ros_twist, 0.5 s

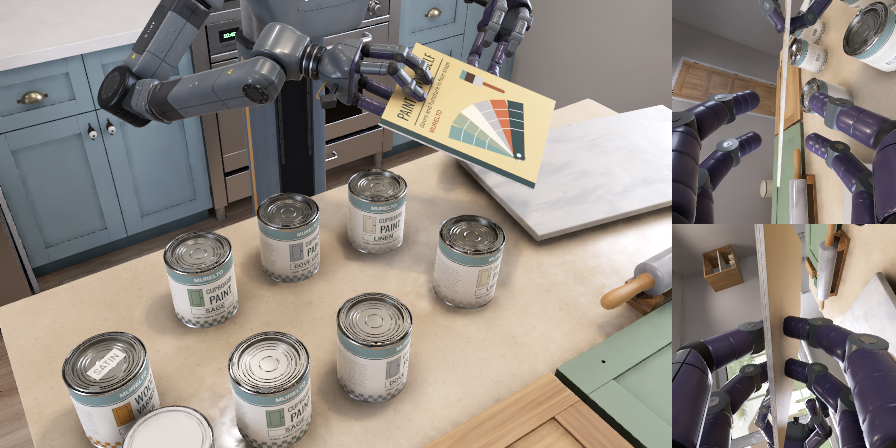R 634 -122 1193, 77 63 -14, -27 12 -95, 0, tips 22 -9 173, 22 7 172, -22 7 172, -22 -9 173. L 613 54 1205, 58 -76 -27, -42 0 -91, 43, tips 22 31 176, 22 -31 176, -22 -31 176, -22 31 176. Camera 1415 -780 1690, -67 42 -61, 53 85 0

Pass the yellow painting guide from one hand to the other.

right_twist: {linear: {x: 0.000, y: 0.001, z: 0.000}, angular: {x: 0.00, y: 0.00, z: 0.00}}
right_gripper: {position: 0.000}
right_thumb: {thumb_x: 0.000, thumb_y: 0.000, thumb_z: 0.000}
right_index: {index_x: 0.000, index_y: 0.000, index_z: 0.000}
right_middle: {middle_x: 0.000, middle_y: 0.000, middle_z: 0.000}
right_ring: {ring_x: 0.000, ring_y: 0.000, ring_z: 0.000}
left_twist: {linear: {x: 0.025, y: -0.032, z: -0.011}, angular: {x: 0.00, y: -0.02, z: 0.00}}
left_gripper: {position: 0.030}
left_thumb: {thumb_x: 0.000, thumb_y: -0.010, thumb_z: -0.001}
left_index: {index_x: 0.000, index_y: 0.013, index_z: -0.002}
left_middle: {middle_x: 0.000, middle_y: 0.013, middle_z: -0.002}
left_ring: {ring_x: 0.000, ring_y: -0.013, ring_z: -0.002}
